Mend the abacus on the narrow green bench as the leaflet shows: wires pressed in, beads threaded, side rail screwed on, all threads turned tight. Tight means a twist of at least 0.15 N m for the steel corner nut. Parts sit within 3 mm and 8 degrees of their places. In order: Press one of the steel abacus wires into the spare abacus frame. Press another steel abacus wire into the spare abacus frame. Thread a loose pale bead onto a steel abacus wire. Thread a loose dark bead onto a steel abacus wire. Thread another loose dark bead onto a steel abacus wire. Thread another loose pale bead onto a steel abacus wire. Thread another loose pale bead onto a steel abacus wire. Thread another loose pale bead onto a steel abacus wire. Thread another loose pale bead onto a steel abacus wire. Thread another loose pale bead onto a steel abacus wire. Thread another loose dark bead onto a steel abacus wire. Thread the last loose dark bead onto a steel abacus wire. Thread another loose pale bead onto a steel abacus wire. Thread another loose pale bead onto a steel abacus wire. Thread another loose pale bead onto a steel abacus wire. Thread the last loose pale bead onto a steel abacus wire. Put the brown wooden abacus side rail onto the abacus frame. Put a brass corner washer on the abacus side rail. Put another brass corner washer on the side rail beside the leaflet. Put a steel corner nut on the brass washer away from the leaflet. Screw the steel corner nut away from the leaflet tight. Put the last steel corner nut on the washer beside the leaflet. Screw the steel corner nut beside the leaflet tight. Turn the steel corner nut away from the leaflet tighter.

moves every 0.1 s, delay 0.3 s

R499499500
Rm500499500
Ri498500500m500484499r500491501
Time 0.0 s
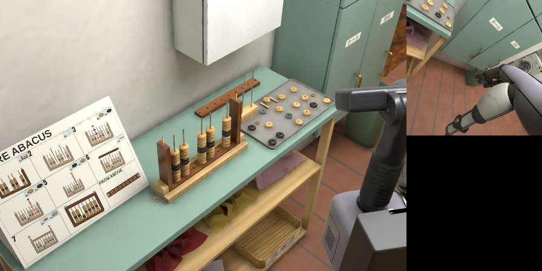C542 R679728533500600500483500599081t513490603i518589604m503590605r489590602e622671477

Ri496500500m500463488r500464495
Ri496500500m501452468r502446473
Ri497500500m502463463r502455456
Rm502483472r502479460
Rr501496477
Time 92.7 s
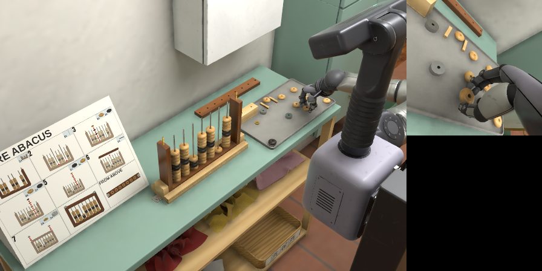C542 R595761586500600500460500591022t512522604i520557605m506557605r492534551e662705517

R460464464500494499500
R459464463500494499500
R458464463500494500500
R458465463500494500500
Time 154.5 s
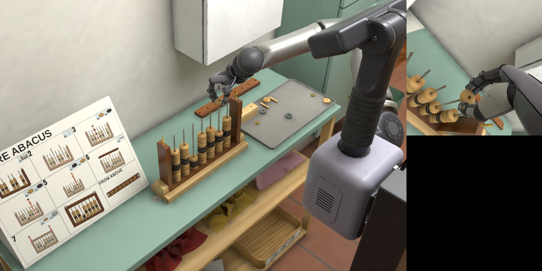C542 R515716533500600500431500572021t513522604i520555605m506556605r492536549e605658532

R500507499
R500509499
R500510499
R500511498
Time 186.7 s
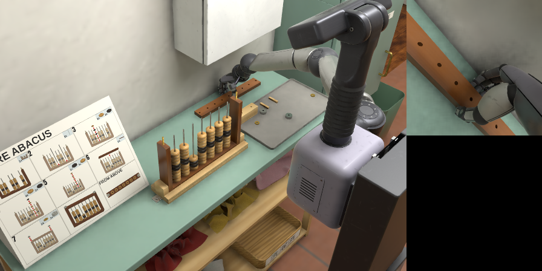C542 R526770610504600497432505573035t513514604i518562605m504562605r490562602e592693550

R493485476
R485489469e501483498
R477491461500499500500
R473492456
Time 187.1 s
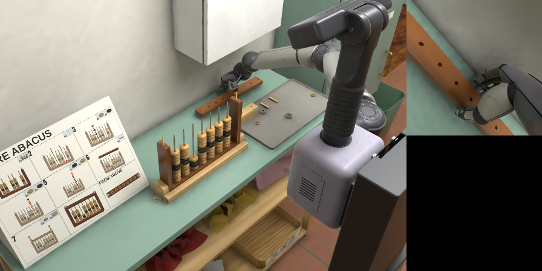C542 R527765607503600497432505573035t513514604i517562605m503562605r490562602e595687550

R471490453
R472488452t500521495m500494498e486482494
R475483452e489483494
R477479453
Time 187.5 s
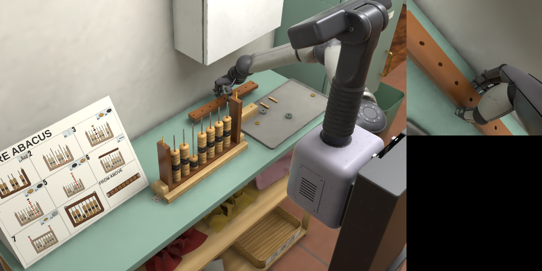C542 R519762593503600497432504573035t513514604i517561605m503562605r490561602e592680548

R481474454
R484470455499499500500
R487466457
R489463458
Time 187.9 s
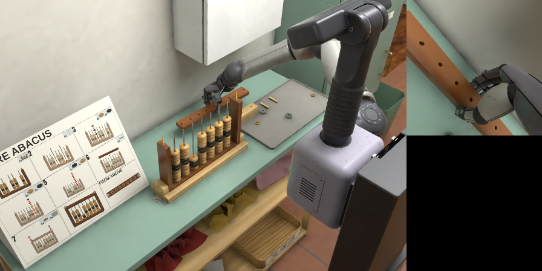C542 R510757577503600497432504573035t513514604i517561605m503562605r490561602e588674546

R490461459e499478490
R491461459
R491461459
R491461459
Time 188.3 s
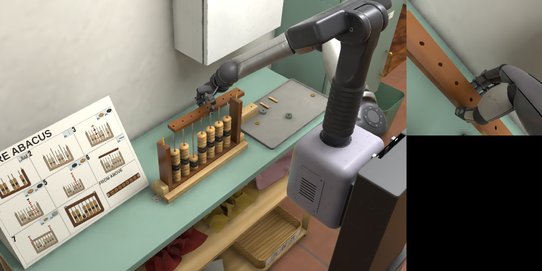C542 R505745562503600496431505572035t513514604i517561605m503562605r490561602e588665542

R491461459
R491461459
R491461459500499499500e495482485
R491461460
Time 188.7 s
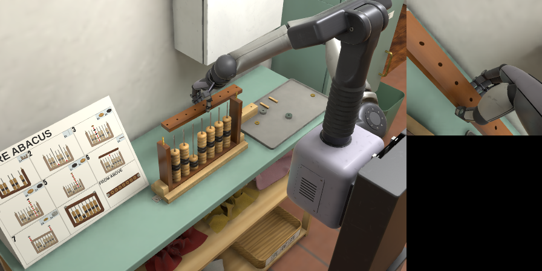C542 R501731548503600496431505572035t513514604i517561605m503562605r490561602e587657537

R492464462
R493467466
R494475474t499521495r499498500
R496483482
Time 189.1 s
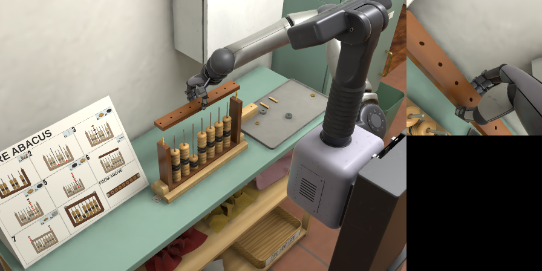C542 R498717534504600496431505572035t513514604i517561605m503562605r490561602e584650531

R498490491
hold
hold
hold
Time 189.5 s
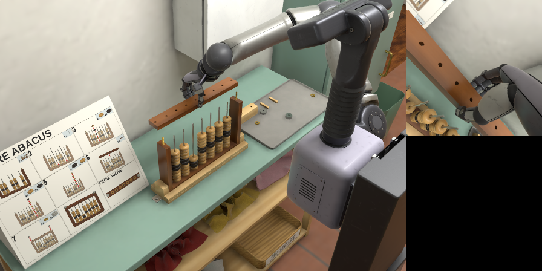C542 R496709525504600496431505572035t512514604i517561605m503562605r489562602e583646528

R502501497
R504503494
R508507490501499500500
R511509487502499500500e504498500
R511509487502499499500
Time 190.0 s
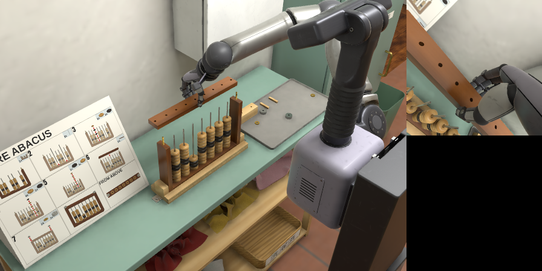C542 R497709524504600496431506572035t512514604i517561605m503562605r489562602e583646527

R509506490
R505503494
R502501497
hold
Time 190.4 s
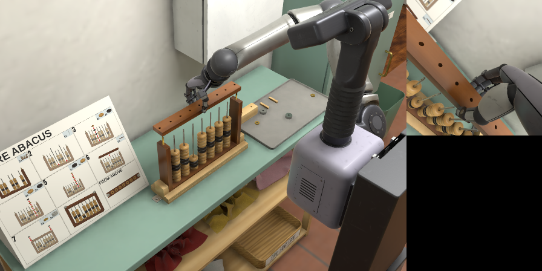C542 R500712521504600498430504571035t512514604i517561605m503562605r489562602e584645527

Ri501488498r500496499
hold
hold
hold
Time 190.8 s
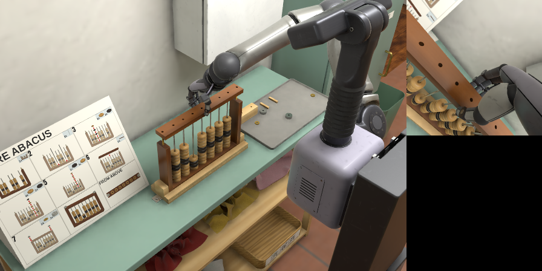C542 R501713520505600498430505571035t512514604i517561605m503562605r489562602e585645527

R500500499t500519496i499489498m501494499r500497499
R500502499i499490498
R500503499t500518497m501495499
R500503499t500517497r500498500
R500503499t500516497i500491498
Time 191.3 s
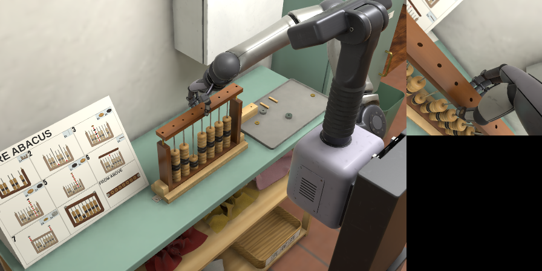C542 R501713520505600498430505571035t512514604i518561606m504562605r489562602e584645527

R500503499t500515497
R500503499
Rr501497499
Rt500517497
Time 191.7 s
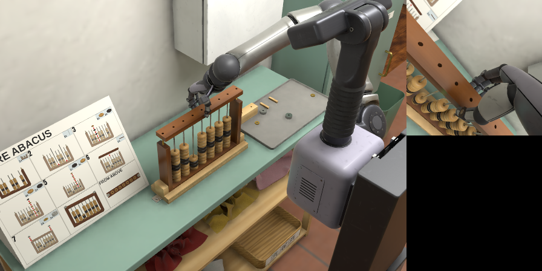C542 R501714520505600498430505571035t512514604i518561606m504562606r489562602e584646527

Rt500518496i500490498
Rt501519496
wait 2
R500497498501500499500
R500495498502500499500
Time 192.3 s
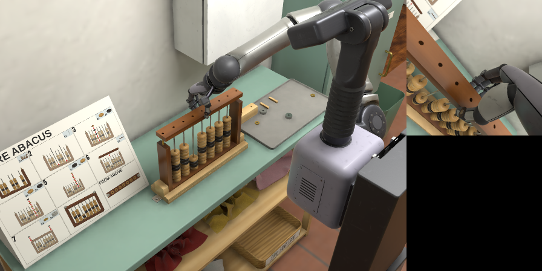C542 R501715520505600498430505571035t512514604i518561605m504562606r489562602e584646527

R499492498503500498500
R499492499
R499494499502500499500
hold
hold
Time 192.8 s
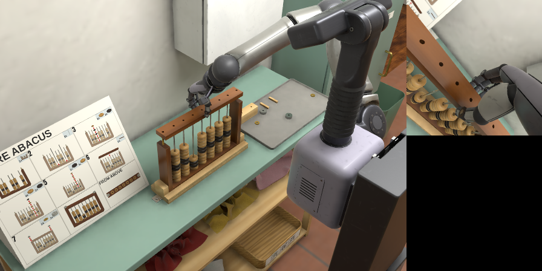C542 R501713520507600501430504571035t512514604i518561605m504562606r489562602e583645526

hold
R499499498503501497500
R499500497506501494500
R499501497
R499502498503500497500
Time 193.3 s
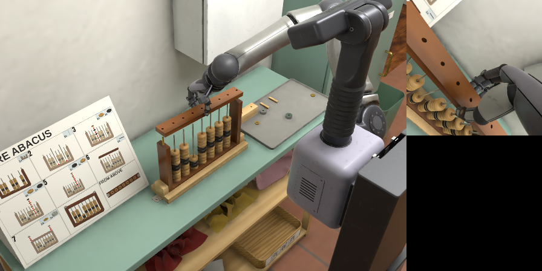C542 R501713520507600501430504571035t512514604i518561605m504562606r489562602e583644525

R500503500
R500504500
R500504499
R500503498
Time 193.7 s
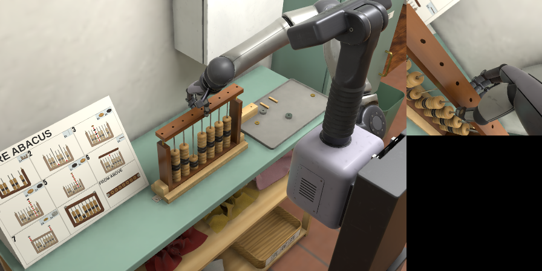C542 R501713519512599507431504572035t512514604i518561605m504562606r489562602e580643523

hold
R500500499
hold
Rt502518496r500498500
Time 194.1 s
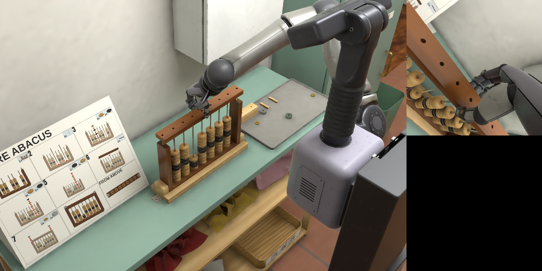C542 R501715519512599507431504572035t512514604i518561606m504562606r489562602e579644523

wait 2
R500497499500500501500
R500494500499500502500e505502504
R500492500
R501492500499500502500
hold
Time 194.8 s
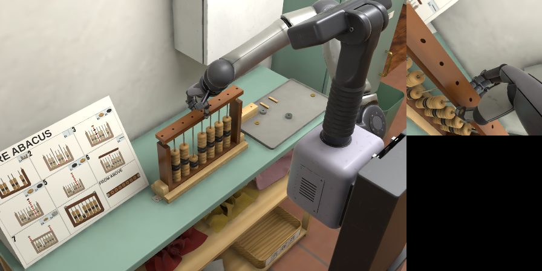C542 R501715519512599507431504572035t513514604i518561606m504562606r489562602e580644523

hold
hold
hold
R500500499499498500500
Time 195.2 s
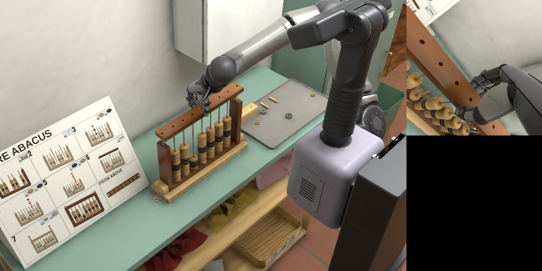C542 R501713520510599505430503572035t513514604i518561606m504562606r489562602e582644524

R500500500498497500500
R500502500
R500502500
R500503499
